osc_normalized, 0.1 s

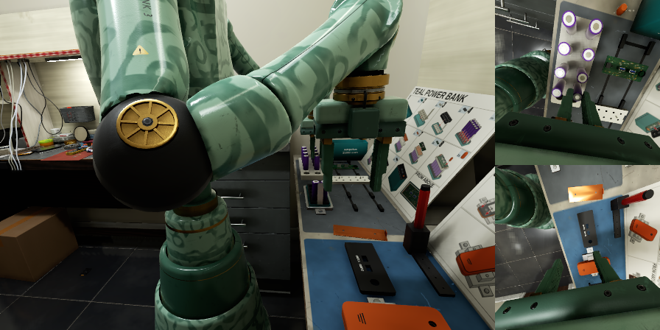R 315 -289 176, 0 0 -100, 99 -13 0, 57. L 381 182 69, 0 1 -100, 99 -13 0, 17. Base. Camera 173 -648 338, -3 94 -33, 100 1 -6

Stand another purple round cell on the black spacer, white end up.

[0.000, 0.000, 0.000, 0.000, 0.000, 0.000, -0.04, -0.002, 0.006, 0.012, 0.000, 0.000, 0.000, 0.80, 0.000, 0.000, 0.000]
